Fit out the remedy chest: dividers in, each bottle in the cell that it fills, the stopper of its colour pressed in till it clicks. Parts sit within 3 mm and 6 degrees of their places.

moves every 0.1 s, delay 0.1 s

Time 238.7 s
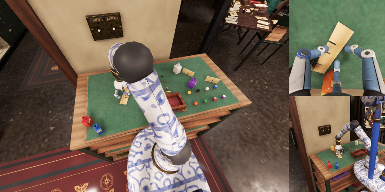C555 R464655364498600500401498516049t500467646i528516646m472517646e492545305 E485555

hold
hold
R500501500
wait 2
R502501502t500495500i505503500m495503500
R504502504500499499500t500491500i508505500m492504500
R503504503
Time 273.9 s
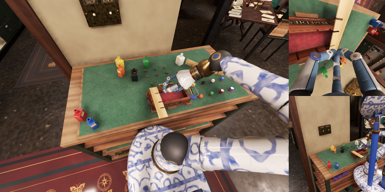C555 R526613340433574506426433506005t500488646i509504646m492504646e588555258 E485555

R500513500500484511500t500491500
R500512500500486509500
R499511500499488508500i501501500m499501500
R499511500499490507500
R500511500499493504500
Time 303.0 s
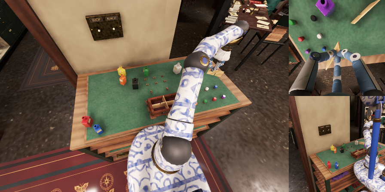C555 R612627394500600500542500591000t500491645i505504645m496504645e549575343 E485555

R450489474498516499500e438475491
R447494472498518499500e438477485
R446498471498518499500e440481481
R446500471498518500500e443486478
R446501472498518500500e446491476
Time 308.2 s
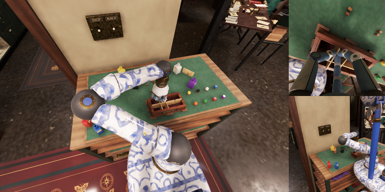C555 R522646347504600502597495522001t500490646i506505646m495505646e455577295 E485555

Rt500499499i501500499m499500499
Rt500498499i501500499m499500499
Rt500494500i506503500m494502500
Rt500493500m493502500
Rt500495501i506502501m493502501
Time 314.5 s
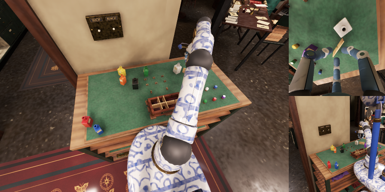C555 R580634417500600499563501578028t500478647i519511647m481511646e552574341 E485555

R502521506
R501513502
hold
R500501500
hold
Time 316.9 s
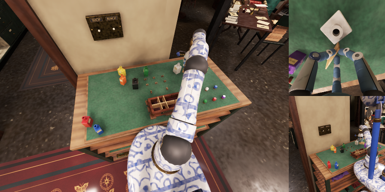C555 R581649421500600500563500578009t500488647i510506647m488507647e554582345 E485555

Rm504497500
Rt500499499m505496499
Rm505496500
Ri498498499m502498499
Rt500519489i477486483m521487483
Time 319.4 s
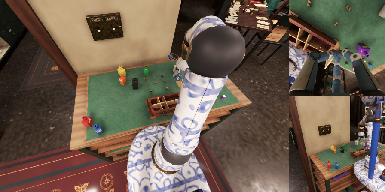C555 R552625366503600495595499531000t500491644i505504645m496504645e532533297 E485555

R486513475
R491517485499501501500
R496516492
R499508497499500500500
hold
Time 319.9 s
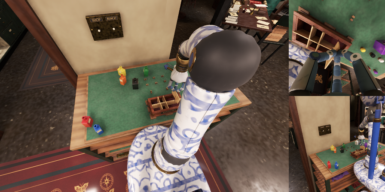C555 R545632354502600493597500526000t500491644i505504645m496504645e530531288 E485555

hold
hold
hold
R500507500499499497500
R501512500499498494500
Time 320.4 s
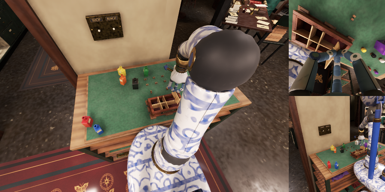C555 R545632354503600492597499526000t500491644i505504645m496504645e530531289 E485555

R500513500499498496500
R500511500
R500509500
R500507500
R500505501501500500500
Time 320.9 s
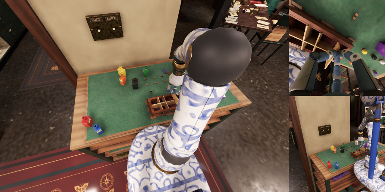C555 R546638354508599491596495528000t500491644i505504645m496504645e530532292 E485555

R500503501502500500500
R500504499504500501500
R501505498505500501500
R501506498504500501500
R500507498
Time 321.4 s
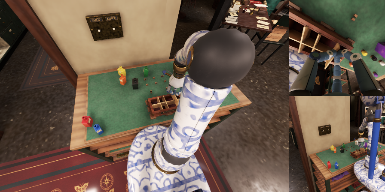C555 R546640354507600497596495528000t500491644i505504645m496504645e530531291 E485555

hold
hold
hold
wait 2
R500505500501500500500
R500510500
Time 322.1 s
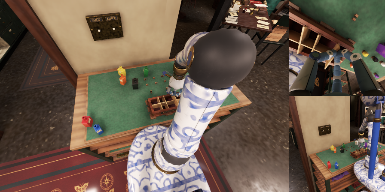C555 R546641353506600498596495528000t500491644i505504645m496504645e530531290 E485555

R500511500
R500510500
R500508499
R500506500
hold
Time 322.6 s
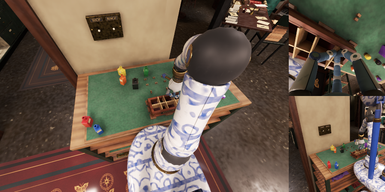C555 R546646353506600499596494528000t500491644i505504645m496504645e530532293 E485555

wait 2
Rt500522485i473483475m527483475
Rt500499500i499500500m501500500
Ri501500500m499500500
Rt500499500i501501500m499501500
Rt500499499i501500499m499500499
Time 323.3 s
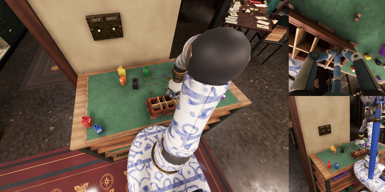C555 R546646353506600499596494528003t500488645i507505646m494505646e530532293 E485555

Rt500498499i501500499m499500499
Rt500497499i502501499m498501499
hold
Rt500499500
Rt500502500
R500495500t500501501i503501501m496502501
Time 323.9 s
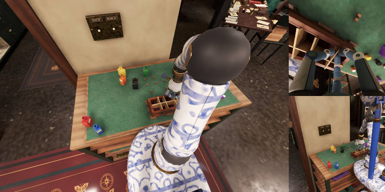C555 R546646353506600499596494528009t500485644i509507645m491506645e530532293 E485555

R500485500t500499502i504501501m495502501
R503476502i505501501
R509469507t500498501i504501501m497501501
R519470515500499501500
R529477523500498502500t500499501
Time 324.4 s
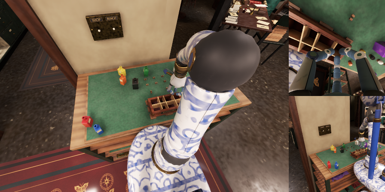C555 R548636355506600499596494528015t500484646i514508646m487508646e530531288 E485555

R538486530500498502500
R544493535501498502500m499500500
R547498536501498502500
R546502536501497502500
R542505532e524520533
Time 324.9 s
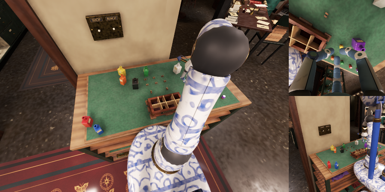C555 R568628371501600499595499531017t500483647i514508646m486508646e536535302 E485555

R535507527501499500500e522519527
R525510519
R515515512
R507514506
R502508502500500500500
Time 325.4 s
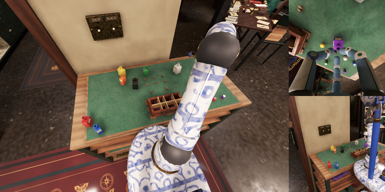C555 R585632384500600500594500534017t500483647i514508646m485509646e546545317 E485555

hold
hold
hold
hold
R500507499t500494499i505503500m495503500
R500512499500501500500
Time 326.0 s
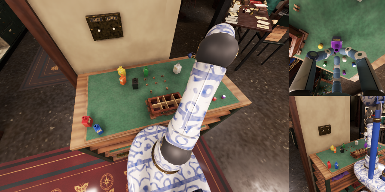C555 R585634384500600500594500534017t500483647i514508646m485509646e547546318 E485555

R500513499t500495500
R501512499
R500512499500501500500
R500512500
hold
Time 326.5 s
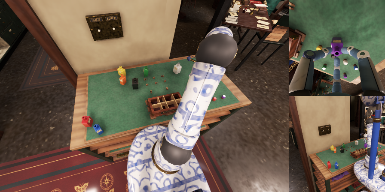C555 R585640384500600500595500532029t500477647i519511646m481511646e547547319 E485555

hold
R500501500
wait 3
Rt500505500i497498500m504498500
hold
Rt500505500i497498500m504498500
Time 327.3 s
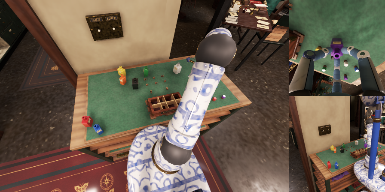C555 R585641384500600500595500532028t500478647i519511646m481511646e547547320 E485555

Rt500505500i496498500m504497500
Rt500505500m504497500
Rt500505500i496498500m504497500
Rt500500499i496498500m504498500
Rt500499499i501500500m502499500
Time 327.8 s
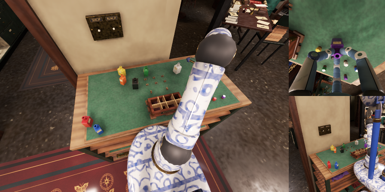C555 R585641384500600500595500532015t500485647i515509647m487507647e547547320 E485555

Rt500506497i495497497m506497497
Rt500512495i490494494m511494493
Rt500513495i487493493m512493492
Rt500509496i489494494m509494494
R500495500t500508497
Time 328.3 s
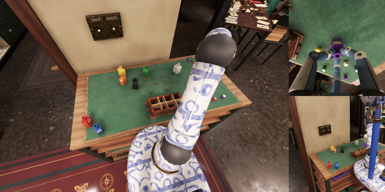C555 R585641384500600500595500532012t500487646i514508646m489506646e547547320 E485555

R500484500i489493494m509495495
R498474498500501500500
R495469495500504500500
R491468492500508500500t500509496
R486471487500511500500t500510495i487492493m511494494
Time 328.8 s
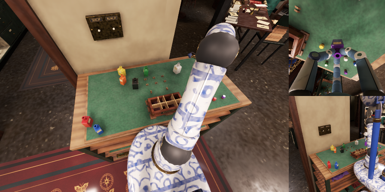C555 R584631383500600500596500529012t500487647i514508646m489506646e545544316 E485555

R477476479500515500500t500511494i486491492m512493493
R466482470500520500500i485490491m513493492
R458488464500523500500t500511494
R455496460499524501500
R457502461499521501500
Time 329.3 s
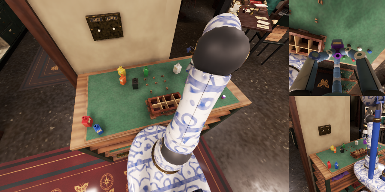C555 R570619370501600501600499498011t500488646i514508646m489507646e535534299 E485555

R463505467499514500500
R472509475499507501500
R483514484499503501500
R491513492
R496507497
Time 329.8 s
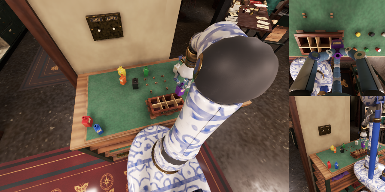C555 R552622354501600501597500474011t500488646i514508646m489507645e530530282 E485555

hold
hold
hold
hold
R500504498504504501500
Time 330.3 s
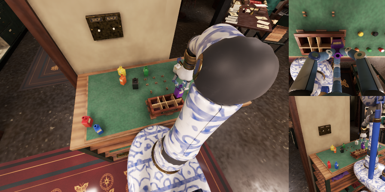C555 R551624353500600500597500474011t500488646i514508646m489507645e530530281 E485555

R499508497507508502500
R500505497505505501500
R500502499
hold
hold
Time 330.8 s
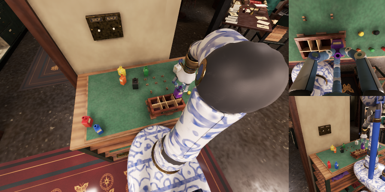C555 R551626352499600507595503468011t500488646i514508646m489507645e530529278 E485555

hold
R500504500500501500500i484490490m512493493
R500507500
R499507498
R498507496
